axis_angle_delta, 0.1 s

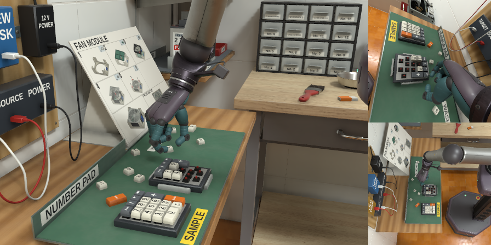R 513 80 51, -8 -8 -99, 33 94 -11, 12, tips 18 28 107, 17 68 109, 7 44 74, -10 41 65, -21 39 59. Base. Camera 106 791 398, 44 -83 -33, -88 -47 1

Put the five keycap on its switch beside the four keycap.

position: 1.3 -1.7 0.0; rotation: 0.08 0.04 -1.00 27.6; gripper: 1.1; thumb: 0.0 0.0 0.0; index: 0.0 -0.2 -0.1; middle: 0.0 0.0 0.0; ring: 0.0 0.0 0.0; little: -0.1 0.0 0.0
